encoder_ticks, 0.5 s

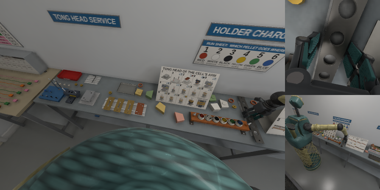R joints 117 65 19 82 -67 -49 -1, 656 -722 879, -2 -1 -100, 3 -100 1, 63. Torso joints 798. Base. Camera 121 12 1637, 57 14 -81, 23 -97 0
3384,2783,2262,2976,1287,1490,2036,63,798,0,0,2048

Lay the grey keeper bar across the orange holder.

3378,2786,2269,2972,1285,1489,2034,43,798,0,0,2048
